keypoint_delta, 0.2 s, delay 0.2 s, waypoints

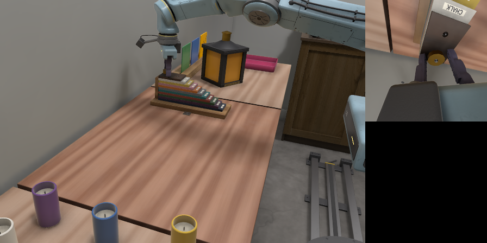R -37 341 1102, 0 100 -1, 16 -1 -99, 38. Base. Camera 459, 2 44 90, 100 -5 0

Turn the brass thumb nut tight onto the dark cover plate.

R488499492459500474539501527 B500501500
